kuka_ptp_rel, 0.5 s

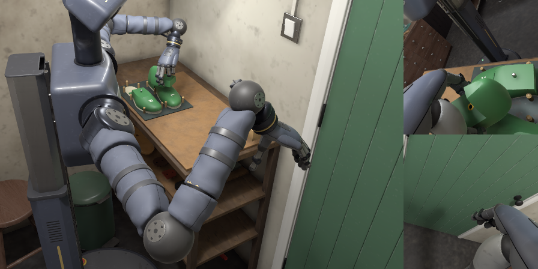R joints 58 76 -19 119 -101 98 -147, 449 -376 321, 0 0 -100, 100 0 0, 96, tips 15 -12 123, 21 106 124, 4 106 125, -13 107 122, -28 104 102. L joints 60 86 -64 90 120 -104 -120, 350 475 118, 1 -1 -100, 59 81 0, 53, tips 15 -13 125, 24 -81 125, 6 -82 125, -10 -42 56, -22 -42 51. Torso joints 713. Base. Camera 42 -1061 925, 25 78 -57, 96 -27 5

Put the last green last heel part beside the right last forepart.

R: PTP_REL {A1 0.06, A2 -0.10, A3 -0.06, A4 -0.06, A5 -0.08, A6 0.06, A7 -0.02}
L: PTP_REL {A1 -5.69, A2 12.32, A3 -3.86, A4 7.14, A5 -11.77, A6 -3.79, A7 -35.15}
L: GRIP(38.7)
